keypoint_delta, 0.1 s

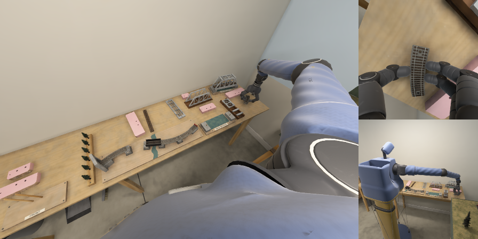R 654 812 853, 0 100 1, -86 -1 50, 29, tips 0 -27 159, 15 24 160, -15 24 160. Base. Head -21 52. Camera 835, 0 79 61, 100 1 0

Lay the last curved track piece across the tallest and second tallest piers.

R485462487487500516511499498t500506497i500494498m500496498 B500500500 E500500
